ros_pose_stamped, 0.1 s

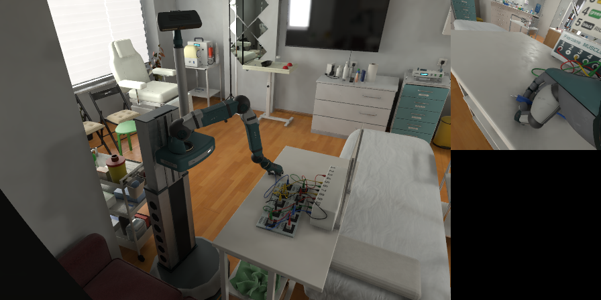R 392 473 846, -16 36 -92, 91 41 0, 5, tips 18 29 106, 19 54 108, 7 44 66. Base. Camera 1025 -964 1915, -50 71 -49, 82 57 -3
pose: {position: {x: 0.3920, y: 0.4733, z: 0.8459}, orientation: {x: -0.530, y: -0.824, z: -0.110, w: 0.167}}
gripper: {position: 0.0055}
thumb: {thumb_x: 0.0175, thumb_y: 0.0287, thumb_z: 0.1058}
index: {index_x: 0.0190, index_y: 0.0544, index_z: 0.1077}
middle: {middle_x: 0.0067, middle_y: 0.0440, middle_z: 0.0656}
base: {forward: 0.0000, left: 0.0000, turn_left: 0.000}

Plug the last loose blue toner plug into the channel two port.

pose: {position: {x: 0.3915, y: 0.4746, z: 0.8432}, orientation: {x: -0.578, y: -0.762, z: -0.182, w: 0.229}}
gripper: {position: 0.0062}
thumb: {thumb_x: 0.0175, thumb_y: 0.0283, thumb_z: 0.1068}
index: {index_x: 0.0191, index_y: 0.0544, index_z: 0.1076}
middle: {middle_x: 0.0067, middle_y: 0.0440, middle_z: 0.0655}
